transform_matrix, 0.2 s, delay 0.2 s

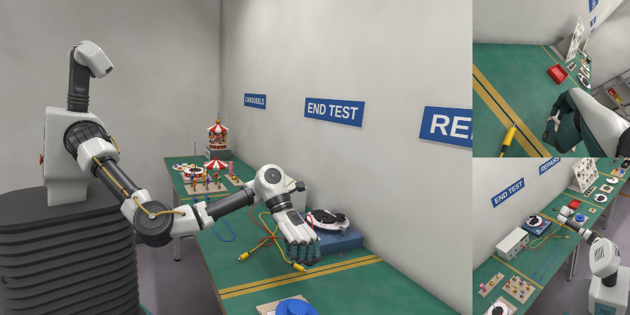R 433 -694 861, -3 -9 -99, 2 -100 9, 1, tips 18 34 104, 19 57 104, 6 43 72, -10 40 64, -22 39 58. Base. Camera -38 -1089 1281, 55 80 -25, 83 -56 3
matrix: 0.999 0.022 -0.033 0.433 0.019 -0.995 -0.095 -0.694 -0.034 0.094 -0.995 0.861; gripper: 0.001; thumb: 0.018 0.034 0.104; index: 0.019 0.057 0.104; middle: 0.006 0.043 0.072; ring: -0.010 0.040 0.064; little: -0.022 0.039 0.058
base: 0.000 0.000 0.000

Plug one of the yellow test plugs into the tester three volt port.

matrix: 0.956 -0.288 0.062 0.436 -0.281 -0.955 -0.094 -0.689 0.086 0.073 -0.994 0.850; gripper: 0.012; thumb: 0.017 0.028 0.106; index: 0.017 0.066 0.108; middle: 0.006 0.044 0.075; ring: -0.010 0.040 0.066; little: -0.021 0.039 0.060
